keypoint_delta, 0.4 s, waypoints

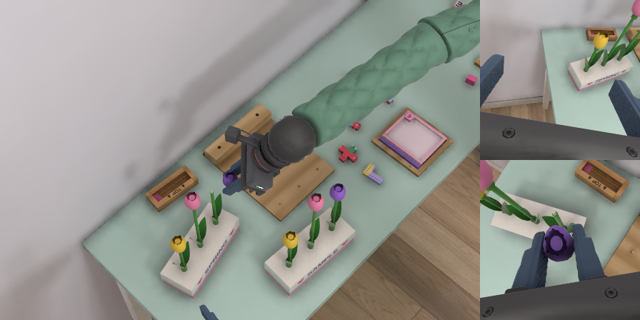R -59 1363 760, -58 81 2, 2 -2 100, 26. L -150 1285 428, -44 50 74, 88 7 48, 110. Base. Camera 2390, -2 86 51, 100 3 0

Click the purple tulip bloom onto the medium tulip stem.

R497499497499499504498499495 L500500500501500501501500501 B500500500
